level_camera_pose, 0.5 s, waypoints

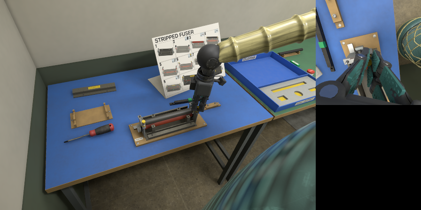R 184 565 586, 0 100 0, -15 0 -99, 8. Base. Camera 671, 2 69 72, 100 -3 0
R546641397500600500485500401008 B500500500

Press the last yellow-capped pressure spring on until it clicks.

R546641396500600500485500401023
